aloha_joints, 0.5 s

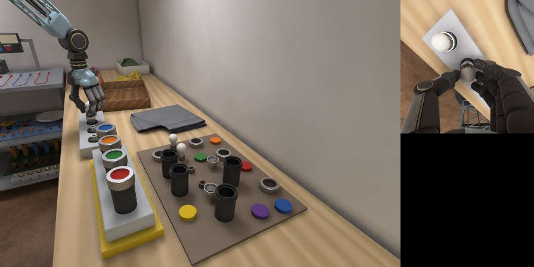R joints -27 51 -35 101 -138 -42 -113, 734 25 913, 0 1 -100, -13 -99 -1, 30, tips 0 -26 175, 30 21 177, 0 27 178, -30 21 177. Torso joints 584. Camera -123 -554 1279, 88 9 -46, 11 -99 2
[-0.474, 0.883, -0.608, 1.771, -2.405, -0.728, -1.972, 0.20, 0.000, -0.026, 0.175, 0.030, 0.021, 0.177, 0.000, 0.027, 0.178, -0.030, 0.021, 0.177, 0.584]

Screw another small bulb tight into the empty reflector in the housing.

[-0.603, 0.972, -0.807, 1.769, -2.206, -0.834, -1.145, 0.10, 0.000, -0.020, 0.173, 0.030, 0.020, 0.177, 0.000, 0.023, 0.177, -0.030, 0.021, 0.177, 0.584]
